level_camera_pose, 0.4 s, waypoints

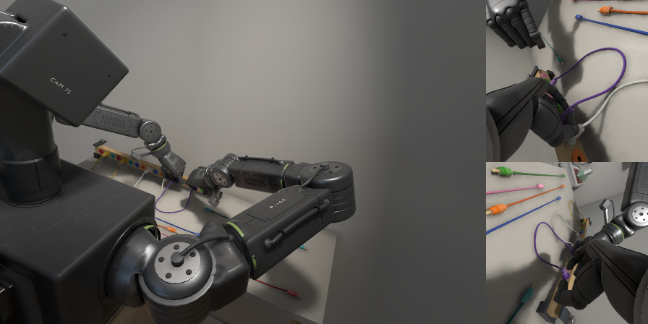R -39 572 774, 14 88 46, -93 -4 36, 10, tips 14 23 90, 14 56 92, 5 37 63, -8 34 55, -18 33 50. L -140 616 868, 0 96 28, -93 -10 36, 3, tips 16 -28 90, 15 -50 92, 6 -38 53, -8 -37 47, -18 -35 43. Base. Camera 647, 8 50 86, 99 -16 0
R490643444514588546407496536010t500500500i500500500m500500500r500500500l500500500 L465654467500596528407490536003t500500500i500500500m500500500r500500500l500500500 B500500500

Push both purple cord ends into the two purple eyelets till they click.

R490643444514587546407496536010l501500499 L464654464514590540407499536009t500505500i500498499
